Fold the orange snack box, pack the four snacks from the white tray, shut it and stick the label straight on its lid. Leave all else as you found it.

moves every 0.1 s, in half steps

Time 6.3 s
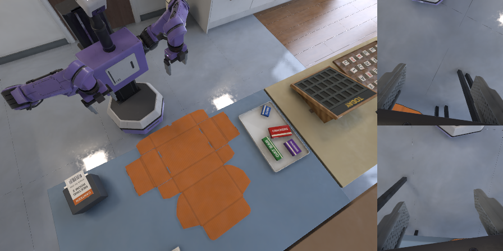C568 R411679349500600500573500569094e335658345 L492676403500600500573500569094e492650482

hold
R500498500 L500498500
R500490500e500490500 L500490500e500490500
R500480500e500480500 L500480500e500480500
R500470500e500470500 L500470500e500470500
R500462500e500462500 L498462501e500462500
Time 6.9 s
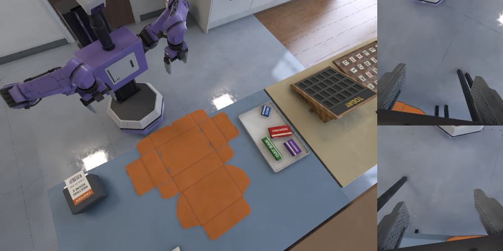C568 R411675349500600500573500569094e335655345 L492673403500600500573500569094e492647482

R500452500e501454502 L500452500e497454500
R500444500e501448504 L500442500e496448498
R498444501e501448504 L500444500e496448498
R498446501e500448503 L500446500e497450500
R500450500e500450500 L500452500e500452500
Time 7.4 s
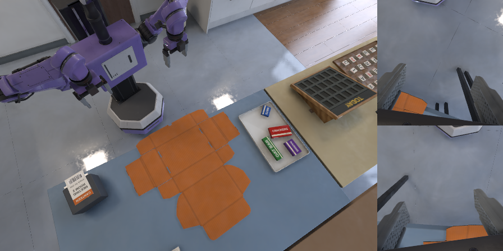C568 R411663349500600500573500569094e335644346 L492661403500600500573500569094e491635482

R500452500e500452500 L500452500e500452500
R500452500e500452500 L500452500e500452500
R500454500e500454500 L500454500e501452502
R500452500e500452500 L500452500e500452500
R500454500e500454500 L501454502e501454502
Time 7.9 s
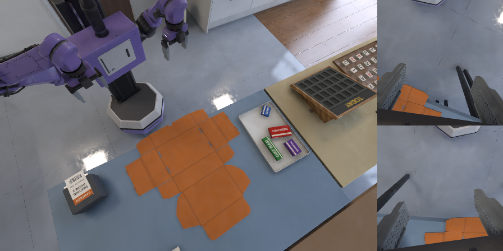C568 R411652349500600500573500569094e335632346 L492650403500600500573500569094e491624482

R500454500e500454500 L501454502e501454502
R500452500e500452500 L500452500e500452500
R500452500e500452500 L500452500e500452500
R500450500e500452500 L500450500e500452500
R500454500e500454500 L498454501e501452502
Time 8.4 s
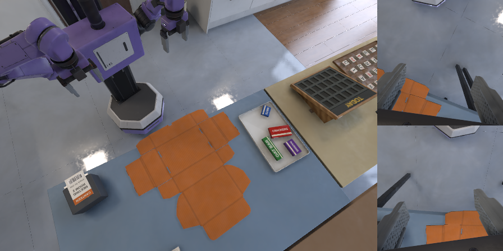C568 R411641349500600500573500569094e335621346 L492638403500600500573500569094e491613482

R501452502e500452500 L500452500e500452500
R500454500e499454498 L500454500e500452500
R500454500e500452500 L500452500e500452500
R500454500e499454498 L500454500e501452502
R498450501e500452500 L500450500e500452500
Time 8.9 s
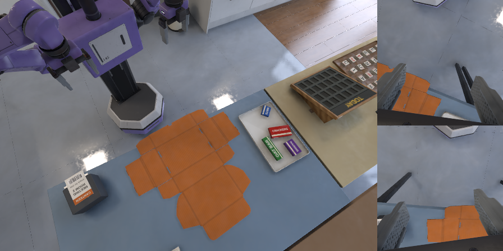C568 R411630349500600500573500569094e335610346 L492627403500600500573500569094e492602482

R498450501e500452500 L500450500e500452500
R500450500e500452500 L500452500e500452500
R500452500e500452500 L500452500e500452500
R500452500e500452500 L500452500e500452500
R500454500e500452500 L500454500e501454502
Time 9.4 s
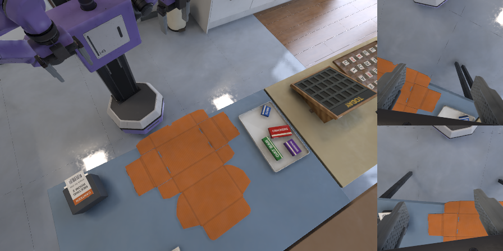C568 R411618349500600500573500569094e335599346 L492616403500600500573500569094e491590482

R500460500e499456496 L498460501e504456502
R500468500e498462494 L498468501e508460503
R500478500e499474496 L500476500e505472503
R500488500
hold
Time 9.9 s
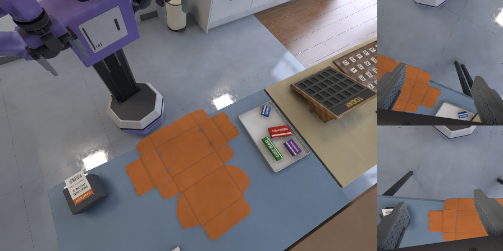C568 R411612349500600500573500569094e335591345 L492609403500600500573500569094e493583482

hold
B500500503
B500500513
B500500529
R504498502 L503500503 B500500545
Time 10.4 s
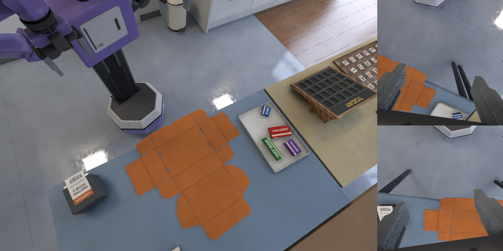C568 R417611350500600500569500573094e339591343 L494609409500600500569500573094e491583486

L504500505 B500500557
B500500565
B500500569
L498498501 B500500568
B500500562
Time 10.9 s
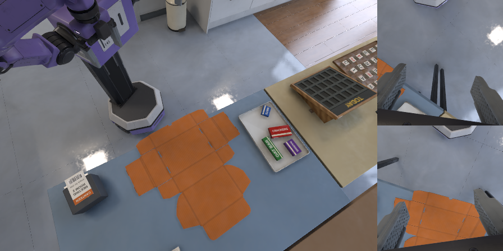C568 R441611360500600500549500587094e366591335 L502609437500600500549500587094e480583510

B500500552
B500500539
B500500522
B502500507
R496500495 L498498494 B511500499
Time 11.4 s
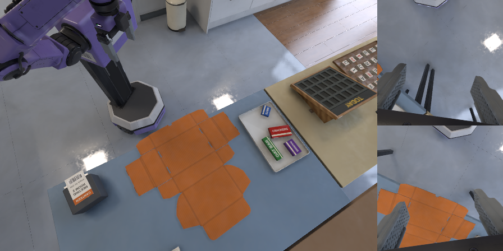C568 R450611366500600500540500592094e381591333 L503609448500600500540500592094e473583521

L500500494 B523500498
B536500499
B546500500
B555500500
B561500500
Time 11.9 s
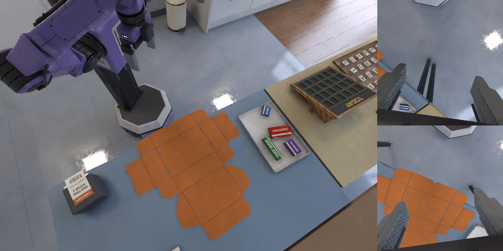C568 R471611356500600500540500592094e399591324 L524609438500600500540500592094e491583512

B564500500
B563500501
B560500501
B555500500
B547500500
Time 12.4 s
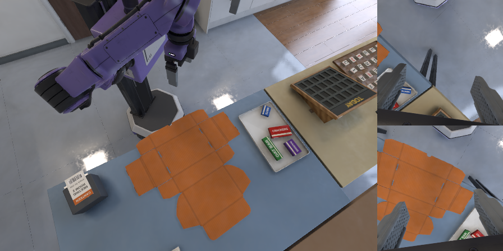C568 R501611343500600500540500592094e429591311 L554609425500600500540500592094e521583499

B537500500
B525500500
B512500500
B502500495
B499500483
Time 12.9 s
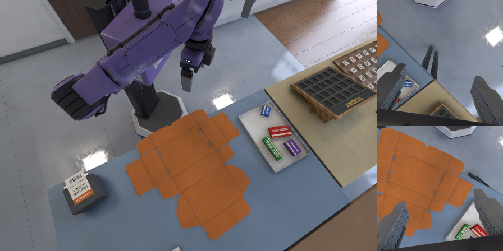C568 R508611339500600500541500591094e439591307 L562609420500600500541500591094e532583494

B499500469
L500500494 B500500456
B500500445
R497500497 B500500435
B500500429
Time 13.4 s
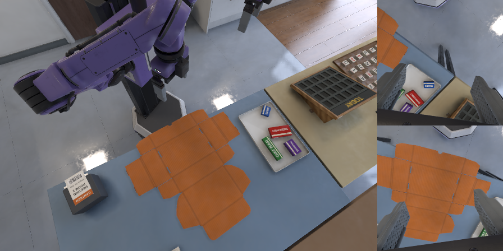C568 R490611329500600500558500582094e419591310 L559609398500600500558500582094e542583478

L496498501 B500500425
B500500425
B500500426
B500500431
B500500437
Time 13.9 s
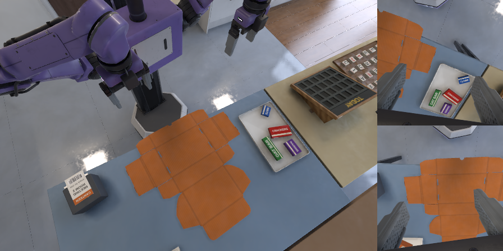C568 R462611321500600500578500563094e388591322 L547609369500600500578500563094e553583450

B500500447
R501500502 B500500458
B500500472
L503500503 B500500485
R506500500
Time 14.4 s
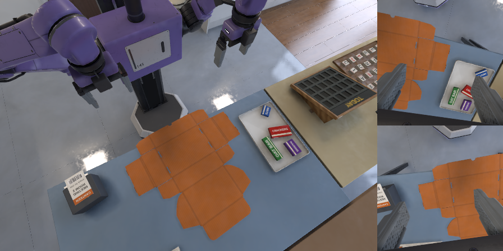C568 R449611320500600500584500554094e374591331 L539609358500600500584500554094e555583435

L503500503
hold
hold
hold
R525544489 L512548474
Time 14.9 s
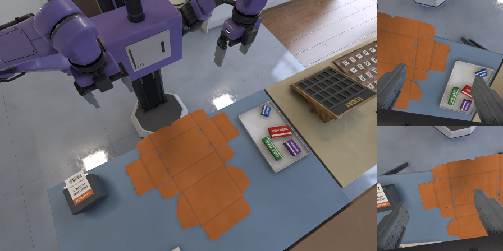C568 R450612320500600500584500554094e374591331 L539609358500600500584500554094e555583436

R551590480 L525596449
R572622473e537546442 L536630432e545558451
R576626469e543548442 L540636426500500500479e544562449
R573624472e547548447 L535634430e537564448
R570624474e550546454 L532632433497500500462e528562447
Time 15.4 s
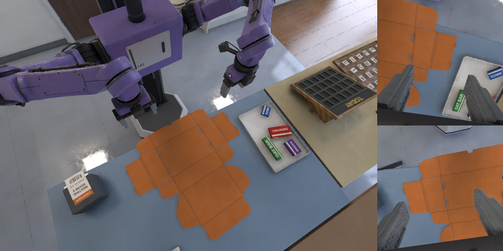C568 R466639314499600500584501554094e383600320 L547638343500600501584500554058e563594425

R569624475e556546457 L533632434e521562445
R572624473499502498500e558548461 L536634432498502501474e514564443
R573624472e561550464 L537634429e509566440
R573626472e565554468 L535634430499500498479e503568439
R573624474500500497500e567556471 L534634432e496572437
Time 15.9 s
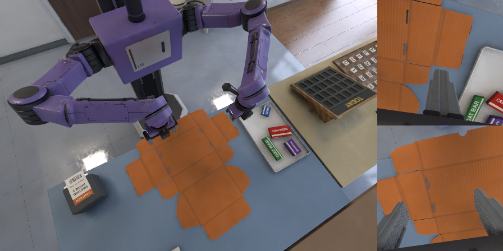C568 R483668308499600500585501553094e398611311 L555669327500600501585500553000e566609411

R567616477e566556478 L532626436e492570441
R547580484 L523586456
L511540480
hold
hold
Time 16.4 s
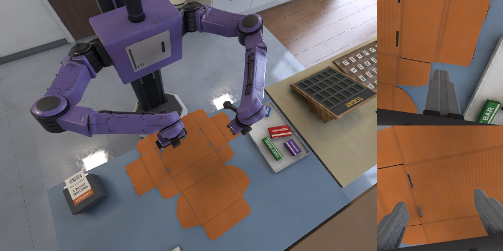C568 R490681305500600500585500553094e407618308 L559683320500600500585500553000e565618403

L498498501
R503506497 L502506496
R514532483 L511528485
R522562468 L519554476
R530582458e538550492 L522572468500502500500
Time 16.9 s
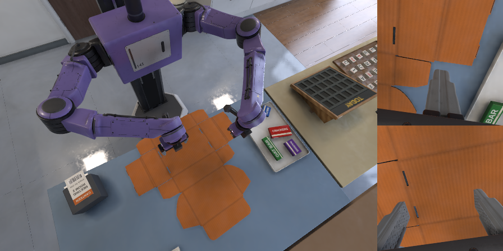C568 R493688302500600500585500553094e409621308 L561689317500600500585500553000e564621401

R532588454e539556493 L525576465
R533588456e541556496 L524576464
R530582458 L524570469
R519566473 L514546480
R510546487 L508522491
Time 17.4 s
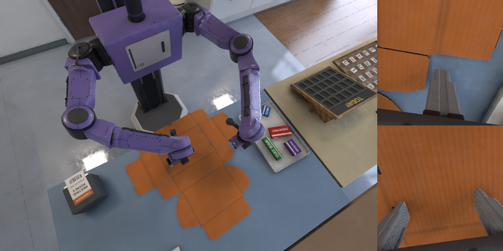C568 R499706293499600501585500553094e419632307 L566704311500600501585500553000e559632393

R502530499
R500520500 L500498500
R498520501
R498524501
R498526501
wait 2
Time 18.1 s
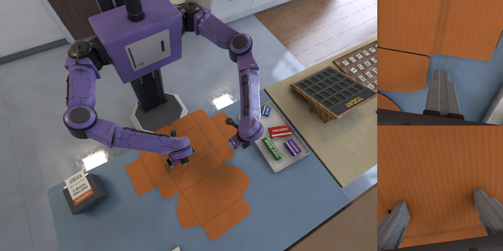C568 R500708293501600499585500553094e419633307 L566704311500600500585500553000e559632392

hold
hold
L502504493
L503504492
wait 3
L498520494
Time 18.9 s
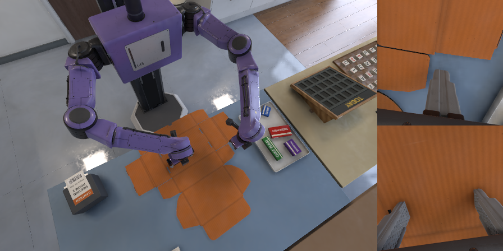C568 R500708293501600499585500553094e419633307 L566704310500600500585500553000e558632392

L492532491
L487530488
L485516486
L491506489
hold
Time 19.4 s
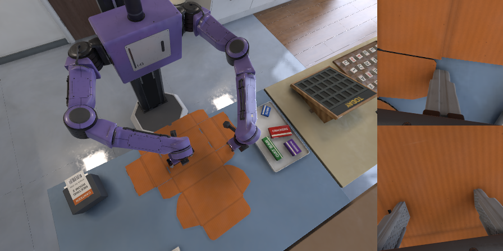C568 R500708293501600499585500553094e419633307 L564708309501600500585499553000e556635390

hold
L495504494
R498526501 L495500494e503506500
L493496492
L493490492
L493484492
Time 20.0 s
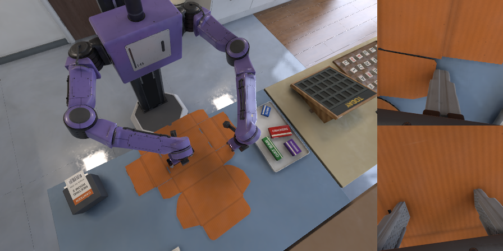C568 R500708293500600499585500553094e419633307 L564707309501600500585499553000e556635390

L492476491
L488472489497500505500
L487472488490500519500
L484474487480500535500
L481478484474500546500
